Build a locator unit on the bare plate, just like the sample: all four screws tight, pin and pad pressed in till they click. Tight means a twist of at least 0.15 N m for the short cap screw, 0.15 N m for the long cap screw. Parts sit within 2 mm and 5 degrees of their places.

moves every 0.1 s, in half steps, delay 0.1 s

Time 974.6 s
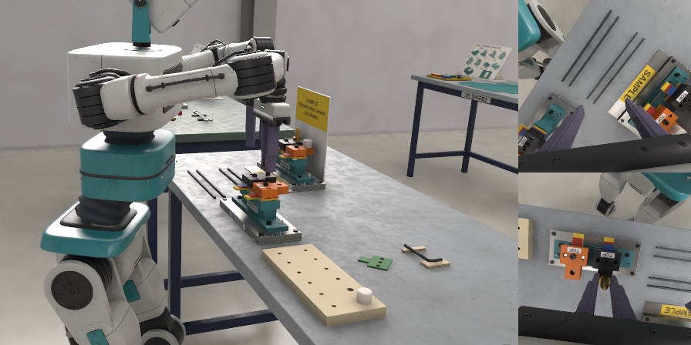C516 R511607619500600500463500593023e499538544 L504603673500600500538500593087e469550738

R500518500
R500524500
R500524500
R500522500
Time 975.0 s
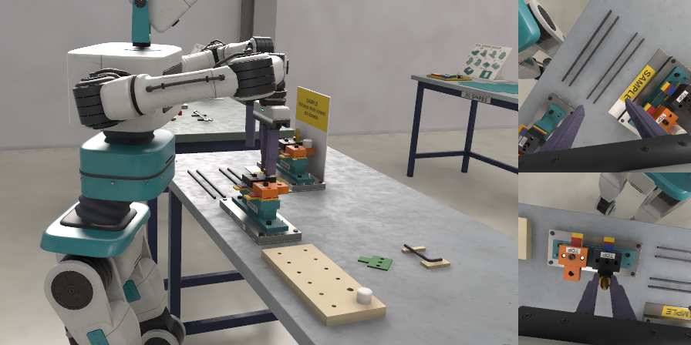C516 R511609619500600500463500593023e499540544 L504603673500600500538500593087e469550738

R500516500500500500500
hold
hold
R500504500
R500496500
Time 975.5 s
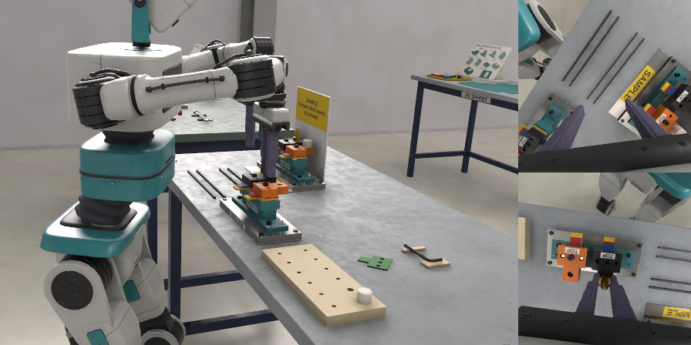C516 R511610619500600500463500593023e499540544 L504603673500600500538500593087e469550738

hold
R500494500
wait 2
R500496500500500500515
hold
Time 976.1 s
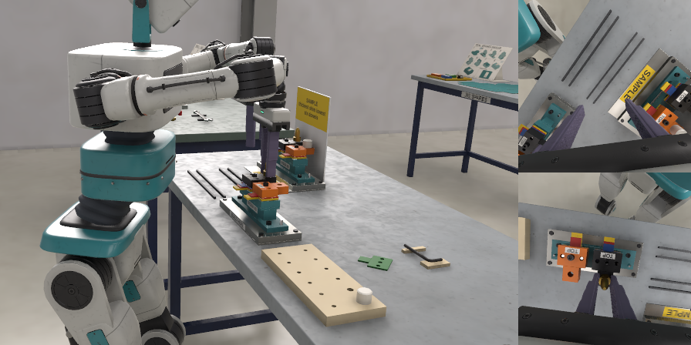C516 R511610619500600500463500593023e499540544 L504603673500600500538500593087e469550738

hold
hold
hold
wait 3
R500482500e497486504
